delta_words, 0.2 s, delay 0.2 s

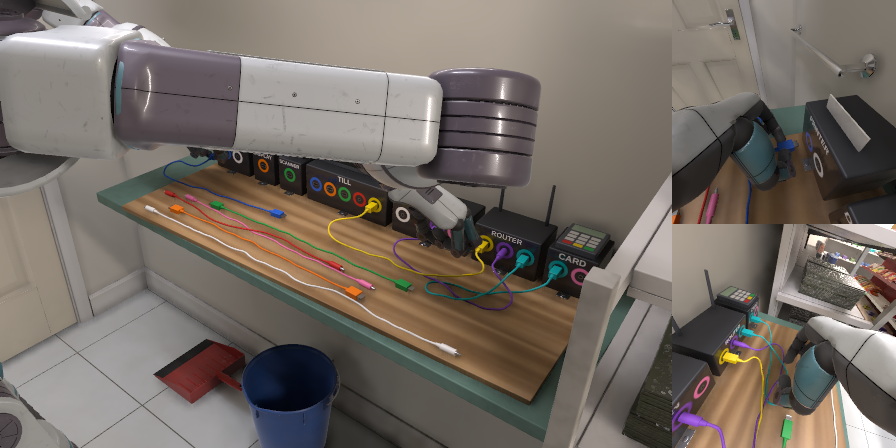R 205 623 963, 20 96 19, 74 -2 -67, 12, tips 24 35 133, 26 81 135, 8 54 93. L -325 667 1471, 25 88 40, 85 0 -53, 5, tips 26 -38 133, 27 -71 136, 9 -57 77. Base. Camera 730, 0 51 86, 100 0 0

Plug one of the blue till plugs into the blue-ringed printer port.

R left 16 down 1 away 7 cw 2 close 1t500500500i500500500m500500500 L right 2 down 6 away 9 tipaway 1 cw 5 tipleft 2 close 5t501490496i502510494m500500501 B500500500
